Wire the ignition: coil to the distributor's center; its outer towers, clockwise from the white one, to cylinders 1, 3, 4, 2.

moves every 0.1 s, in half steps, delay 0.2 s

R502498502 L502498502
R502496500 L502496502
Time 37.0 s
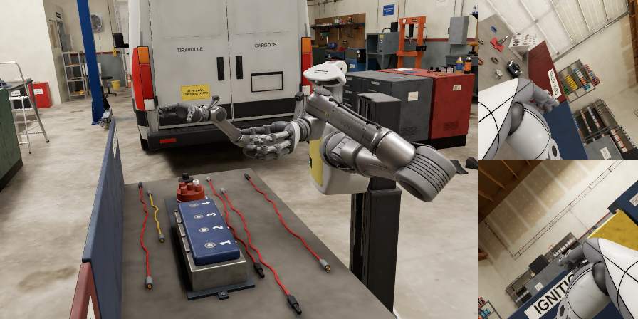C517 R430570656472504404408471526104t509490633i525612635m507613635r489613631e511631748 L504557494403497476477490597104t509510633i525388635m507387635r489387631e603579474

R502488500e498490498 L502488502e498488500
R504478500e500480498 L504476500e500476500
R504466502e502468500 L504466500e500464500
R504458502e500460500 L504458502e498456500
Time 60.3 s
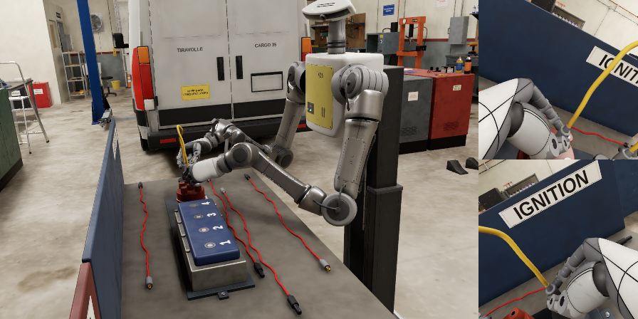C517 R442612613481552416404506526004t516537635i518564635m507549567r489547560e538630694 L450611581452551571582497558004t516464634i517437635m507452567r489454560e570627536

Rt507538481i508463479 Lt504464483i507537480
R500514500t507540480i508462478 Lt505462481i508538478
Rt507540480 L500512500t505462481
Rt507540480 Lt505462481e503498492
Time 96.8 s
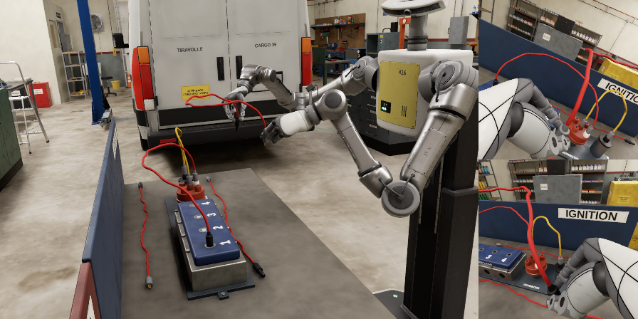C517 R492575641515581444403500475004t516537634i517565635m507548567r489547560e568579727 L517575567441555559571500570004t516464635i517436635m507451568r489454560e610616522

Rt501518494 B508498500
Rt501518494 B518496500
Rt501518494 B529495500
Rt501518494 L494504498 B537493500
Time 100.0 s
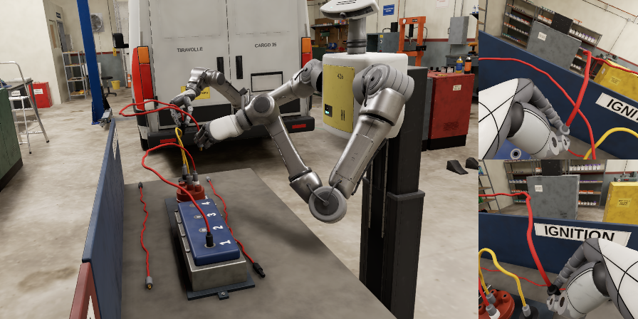C517 R440575637515581444403500475004t516537634i517565635m507548567r489547560e515579723 L464575563441555559571500570004t516464635i517436635m507451568r489454560e557616518

Rt501518494
Rt501518494
Rt501518494 L502502500
R500502494t501518494 L497520512
R499508490t501518494 L492542523
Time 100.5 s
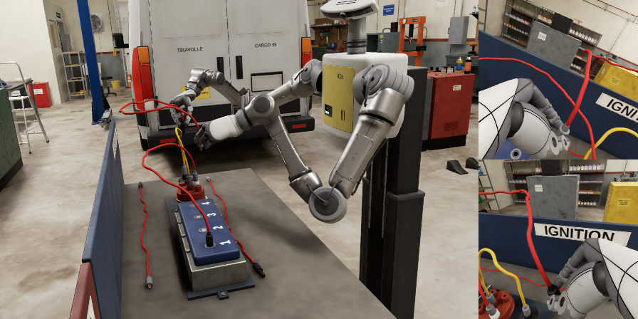C517 R440575637515581444403500475004t516537634i517565635m507548567r489547560e515579723 L464575563441555559571500570004t516464635i517436635m507451568r489454560e557616518

R497512486t501518494 L485562537
R497514484t501518494 L481572545e519514508
R497516484t501518494 L480574547e513506493
R497514484t501518494 L483570539t503476492i504524490e512506501
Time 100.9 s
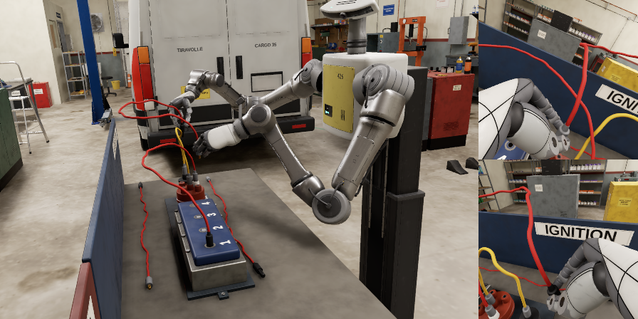C517 R439577635515581444403500474004t516537634i517565635m507548567r489547560e515580722 L461585569441555559571500570004t516464634i517436635m507451568r489454560e561619522

R499510488t501518494 L490562525t504472489i505528487e519512511
R501506492t501518494 L499556514t503474490i503526488e523514510
Rt501518494 L502546504t503479492i500522490m500500499e524512506
Rt501518493 L502536500t503481494i501520492e518508503
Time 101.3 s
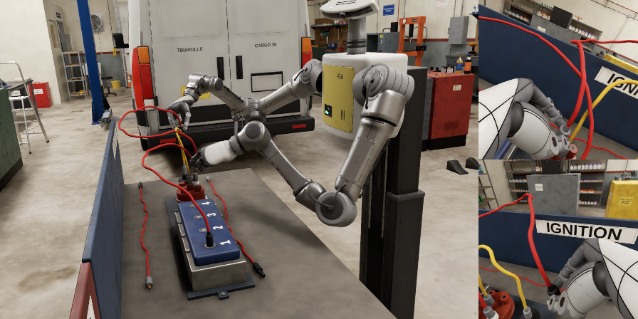C517 R438580633515581444403500474004t516537634i517565635m507548567r489547560e514582719 L458598576441555559571500571004t516463634i521436636m507451568r489454560e565621522

Rt501518493 L502518498e508504501
Rt501518494 Lt504480493e500502500
Rt501518494
Rt501518494 L504498498
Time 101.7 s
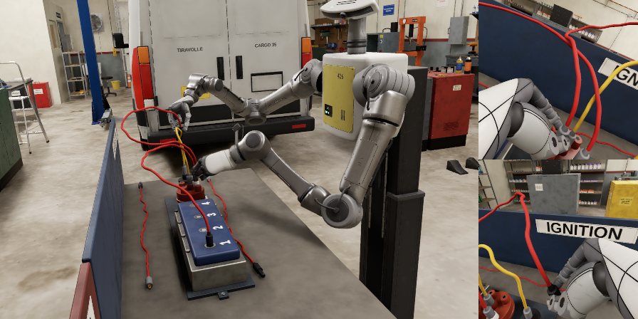C517 R438580632515581444403500474004t516537634i517565635m507548567r489547560e514583719 L458606577441555559571500570005t516464635i517436635m507451567r489454560e569623523

Rt501518494
Rt501518494
Rt501518494
Rt501518494
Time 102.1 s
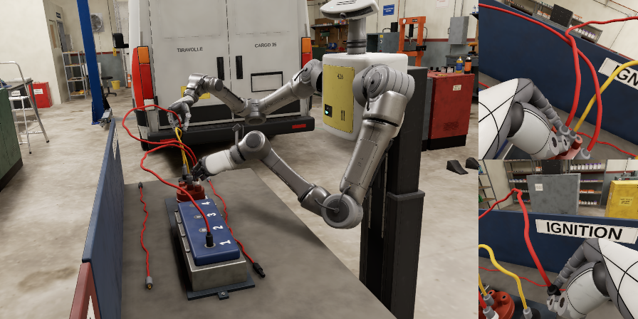C517 R438580632515581444403500475004t516537634i517565635m507548567r489547560e514583719 L458606577441555559571500570004t516464635i517436635m507451567r489454560e569624523

Rt501518494
Rt501518494
Rt501518494
Rt501518494
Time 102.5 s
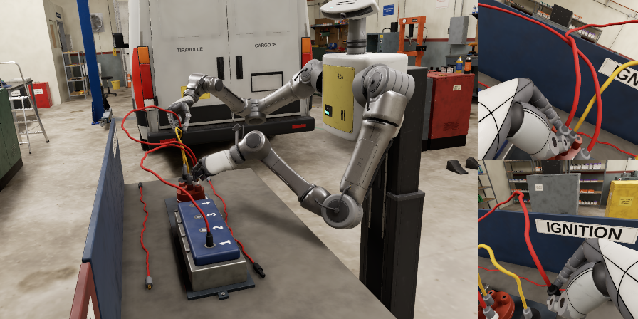C517 R438580632515581444403500475004t516537634i517565635m507548567r489547560e514583719 L458606577441555559571500570004t516464635i517436635m507451567r489454560e569624523

Rt501518494
Rt501518494 L502502498498500498500
Rt501518494 L502508498494500498500
Rt501518494 L502510498494500498500
Rt501518494 L502510500
Rt501518494 L502510500
Rt501518494 L502512498
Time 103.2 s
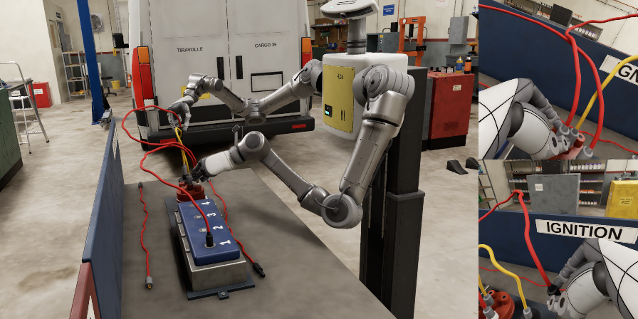C517 R438580632515581444403500475004t516537634i517565635m507548567r489547560e514583719 L458607577442557558571501570004t516464635i517436635m507451567r489454560e569623523

Rt501518494 L504514498
Rt501518494 L504514498
Rt501518494 L502516498
Rt501518494 L500518498t504476491i505524490m500500501e502500496
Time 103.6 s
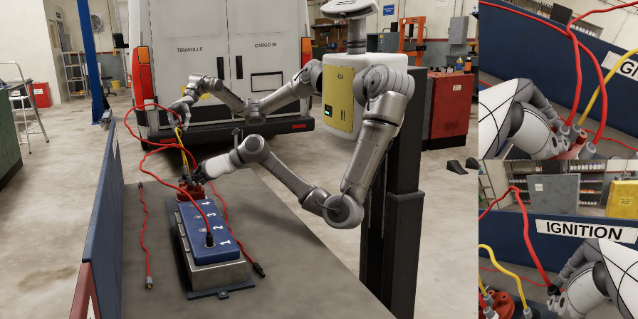C517 R438580632515581444403500475004t516537634i517565635m507548567r489547560e514583719 L458610577442558557571501570004t516464635i517436635m507451567r489454560e570624523

Rt501518494 L498522498t504472489i505528487e502500496
Rt501518494 L498522498t505468487i506531485e504500500
Rt501518494 L500520498t505465484i507534482e504502502
Rt501518494 Lt505460480i507537480e502502502
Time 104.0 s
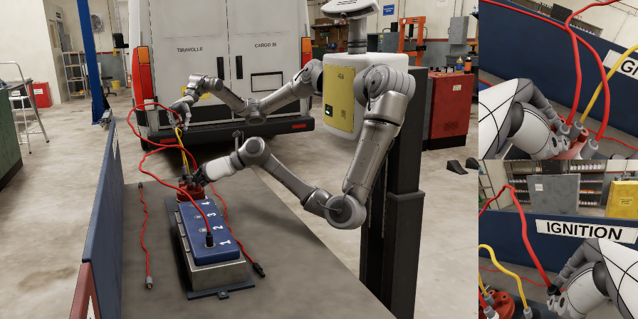C517 R438580632515581443403500475004t516537634i517565635m507548567r489547560e514583719 L458612577442557558571502570004t516464634i517436635m507451567r489454560e571624523

Rt501518494 Lt505459479i507538478
Rt501518494 L498518498t505459479
Rt501518494 Lt505459479
Rt501518494 Lt505459479
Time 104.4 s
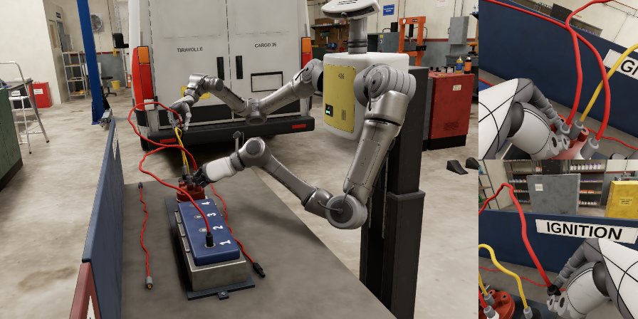C517 R438580632515581443403500475004t516537634i517565635m507548567r489547560e514583719 L458612577442557558571502570003t516463634i518436635m507451568r489454560e571624523

Rt500518494 Lt505460479
Rt500518494 L496518500t505460479
Rt500518494 Lt505460479
Rt500518494 L496520496t505460479
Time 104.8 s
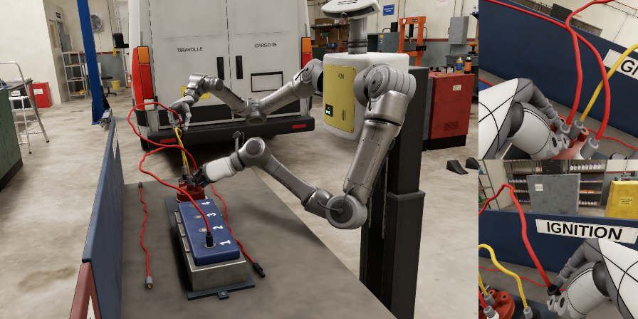C517 R438580632515581443403500475004t516537634i517565635m507548567r489547560e514583719 L458612577442557558571502570003t516462634i518436635m507451568r489454560e571624523

Rt500518494 L496520494t505460479
Rt500518494 L499520492t505460479
Rt500518494 L501516492t505460479
Rt500518494 L502516494498498498500t505459479
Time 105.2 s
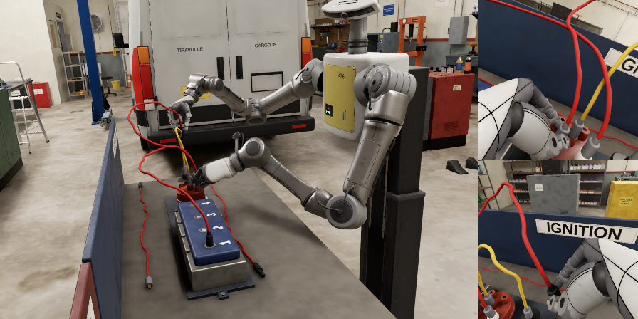C517 R438580632515581443403500475004t516536634i517565635m507548567r489547560e514583719 L458613577442557558571501570003t516463634i517436635m507451568r489454560e571624523

Rt500518494 L504516498t505459479
Rt500518494 L502516500t505460479
Rt500518494 L500518502t505460479
Rt500518494 L498518498t505460479
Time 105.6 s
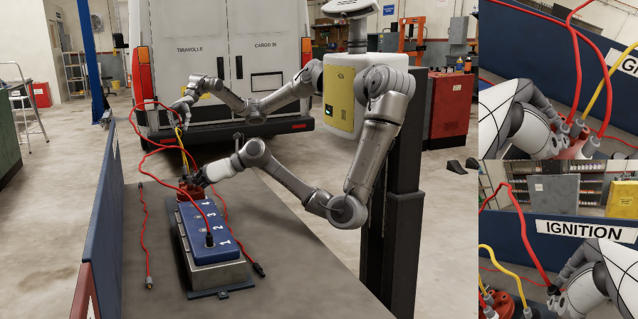C517 R438580632515581443403500475004t516536634i517565635m507548567r489547560e514583719 L458614577442557557571501571003t516462634i518436635m507451568r489454560e572625523

Rt500518494 Lt505460479
Rt500518494 L498518496t505460480
Rt500518494 Lt505460480
Rt500518494 Lt505460479
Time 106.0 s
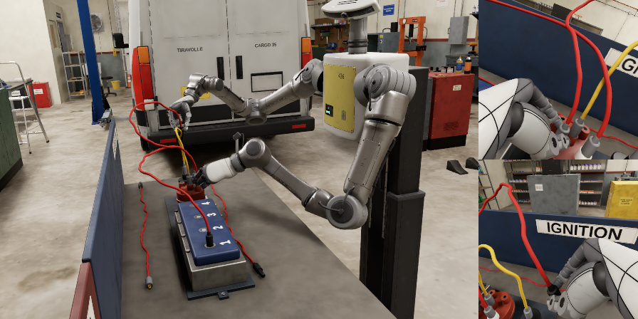C517 R438580632515581444403500474004t516536634i517565635m507548567r489547560e514583719 L458614577441557557571502571003t516462634i518436635m507451568r489454560e572625523

Rt500518494 Lt505460479
Rt500518494 L498516496t505460479
Rt500518494 L498512496t505460479
Rt500518494 L498506496t505460479
Rt500518494 L500502496t505460479
Rt500518494 L500498496t505460479
Rt500518494 L500496498t505460479
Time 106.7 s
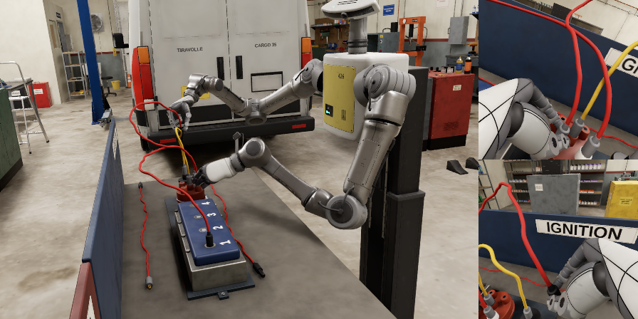C517 R438580632515581443403500475004t516536634i517565635m507548567r489547560e514583719 L458613577442558557571501571003t516462634i518436635m507451568r489454560e572625523

Rt500518494 L500494498t505459479
Rt500518494 Lt505460479
Rt500518494 L502494496t506460479
Rt500518494 Lt505459479
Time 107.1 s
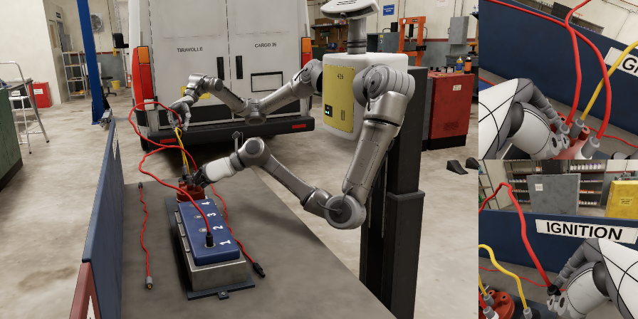C517 R438580632515581444403500474004t516536634i517565635m507548567r489547560e514583719 L458613577442558557571501571003t516463634i517436635m507451568r489454560e571625524

Rt500518494 Lt505459479
Rt500518494 Lt503470488i505529487
Rt500518494 Lt501491497i501509497
Rt500518494 Lt500501500i500499500
Rt500518494 L502496498
Rt500518494 Li500499500
Rt500518494 Lt500499500i500499500
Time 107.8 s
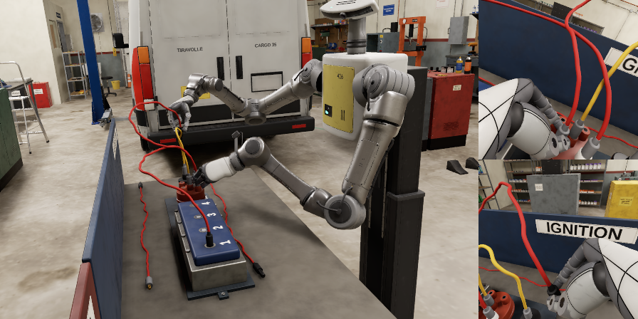C517 R438580632515581444403500475004t516536634i517565635m507548567r489547560e514583719 L458613577442558557571501571006t516465634i517435635m507451568r489454560e571625524

Rt500518494 Lt500502499i500497499
Rt500518494 Lt499506499i499494499m500500502r500501504
Rt500518494 Lt499506499i499494500m500502507r500503507
Rt500518494i504480492 Lt499503500i499497500m500501505r500503507
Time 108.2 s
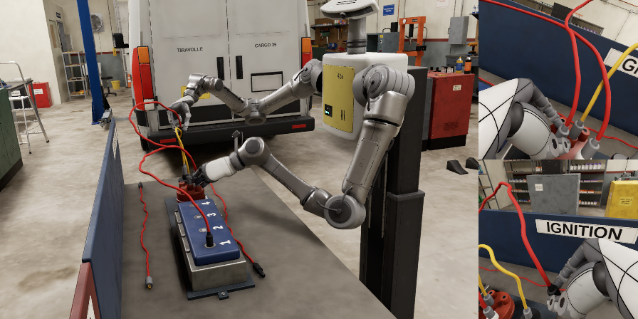C517 R438580632515581444403500475004t516536634i517565635m507548567r489547560e514583719 L458613577442558557571501571009t516467634i517432635m507451568r489454560e571625524

Rt500518494 L504496496i500500501m500501507r500501506e495496492
Rt500518494 L515484487m500499504r500500504
R504496494t500518494 L524472478i500501500m499499504r500500503
R507488483t501518494 L530466476m499500502
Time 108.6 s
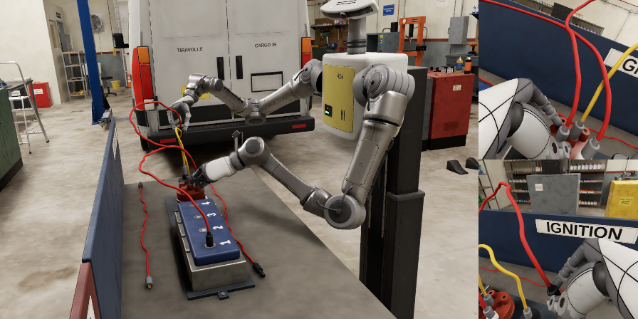C517 R438580632515581443403500475004t516536634i518564635m507548567r489547560e514583719 L458612577442558557571501571015t515471634i516427636m507453575r489456569e571624523

R510476469498500500500t501518494 L534470479m500500502
R510448451496502500500t501518494 L537476485500502500500m500500502
R511424439494502500500t501518494 L539482491498504498500m500500502e510496479
R511410431494502500500t501523492i502477490 L539484493496506498500
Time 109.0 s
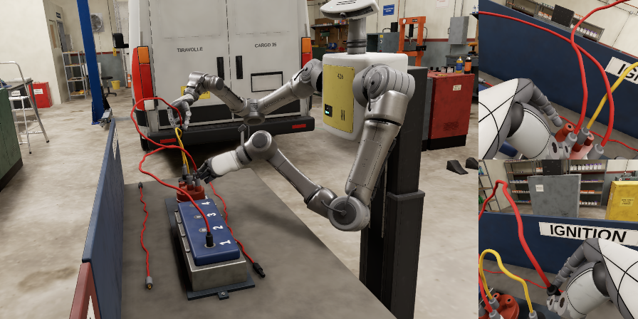C517 R439577628515580443403500475004t516536634i519564635m507548567r489547560e512582717 L464606572442558557571501571014t515471634i516428635m507453578r489457571e573624519

R509410429494502500500t502527490i503473488 L537486491496508498500
R508412426494504500500t503530487i506470485 L535486487496510498500
R508418424494504500500t504534484i507466482 L535486483494510498500
R506422418494502500500t504537482i507463480 L536486477494510496500
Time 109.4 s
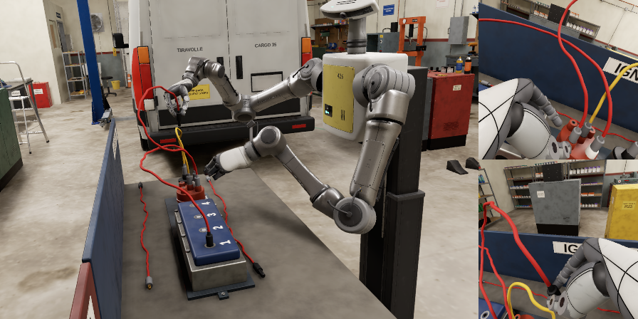C517 R440559614515578439403500477003t516537634i517564635m507548567r489547560e502576709 L472603571445560558574502568014t515471634i516428635m507453580r489457571e576624515

R507428414492502499500t505539481i508461478 L536486469494512496500
R507436406492504499500t505538481 L535484461494514496500e515476437
R505444402492504499500t504538481 L536484451494512496500e517470429
R506454396492504499500t504538481 L537480441492512495500e524462422
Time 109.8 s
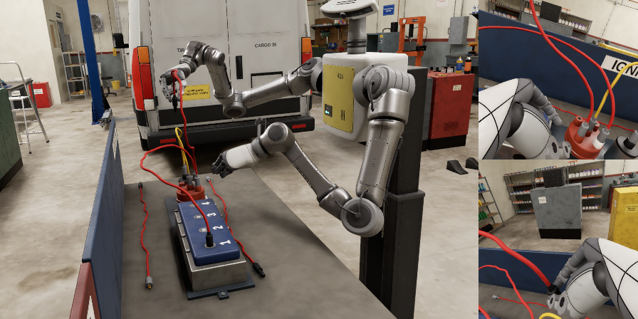C517 R441543596514575435402500479003t516537634i517564635m507548567r489547560e491568695 L479601566452564560579502561014t515471634i516428635m507453580r489457571e579622507

R506466392492504499500t504538481 L537478433492514495500
R508482392492504501500t504538481 L536476423492516495500
R508498392490504501500t504538481 L537476415492516495500
R508514394490504499500t504538481 L535474404492514495500
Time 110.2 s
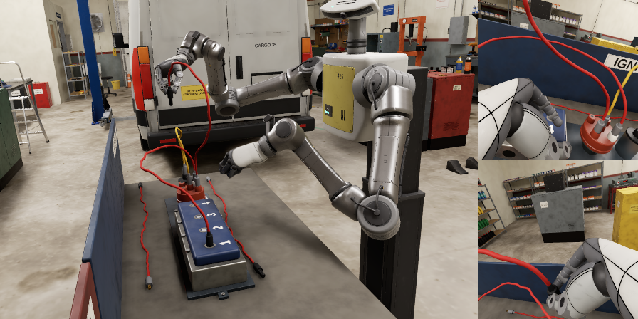C517 R441535574513571431402500481003t516537634i517564635m507548567r489547560e483562677 L487597553460569560585503553014t515471634i516428635m507453580r489457571e585614491

R510528396490504499500t504538481 L534474398492514495500e568408403
R511544405490504499500t504538481 L532474398492514495500
R513558413490504499500t504538481 L532474398492514495500
R514572425492504499500t504538481 L530474400492512495500
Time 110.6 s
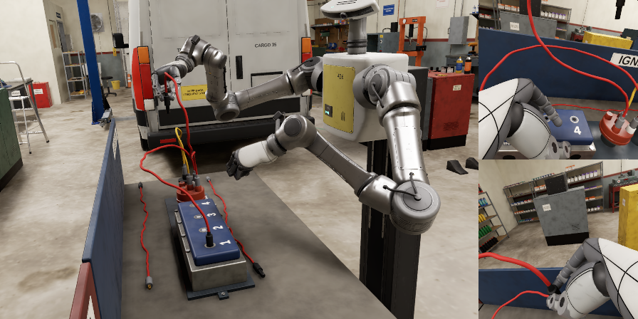C517 R443539551512567427401499484003t516537634i517564635m507548567r489547560e482564659 L494592532469574560590502544014t515471634i516428635m507453580r489457571e598599472

R515582433492504499500t504538481 L528474402492512495500
R518590443492504499500t504538481 L523476405494512496500
R522596452492504499500t503535484i507464481e538568473 L521478411494510496500
R525600462492504499500t504538481i508461478e542568481 L520480417494508496500
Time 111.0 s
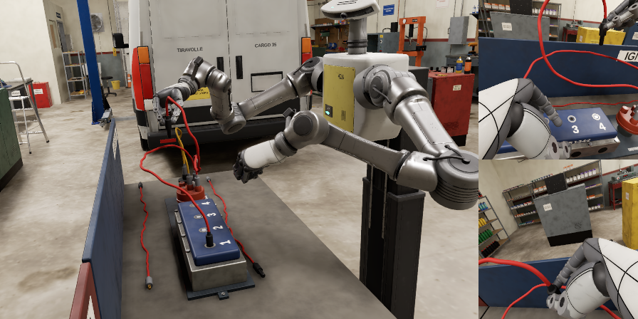C517 R445552536511564424401499486003t516537634i517564635m507548567r489547560e487574647 L499588513476577559593502536014t515471634i516428635m507453580r489457571e614577458

R526602470492504499500t503531486i506468484e547570486 L520480425494508498500
R530604478494504500500t501523491i504475489m500501499r500501499e551572492 L517482433494508498500
R535604487494502500500t501517494i503481493r500500499e542560507 L517484439496506498500
R540602495494502500500t501517494e537552521 L516484443498504498500
